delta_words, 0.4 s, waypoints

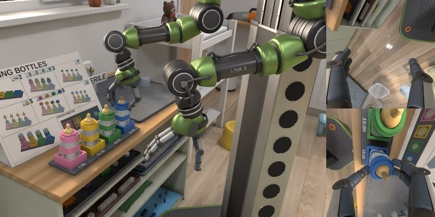R -129 479 1080, -18 98 7, -94 -19 27, 47, tips 0 -31 145, 12 32 146, -12 32 147. L 51 473 711, -30 95 -5, 94 30 16, 126, tips 0 75 145, 12 -74 147, -12 -74 147. Base. Camera 592, 2 41 91, 100 -5 0

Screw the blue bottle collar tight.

R left 3 near 3 cw 55 tipleft 1 close 15t500513497i500490498m500489498 L right 0 B500500500
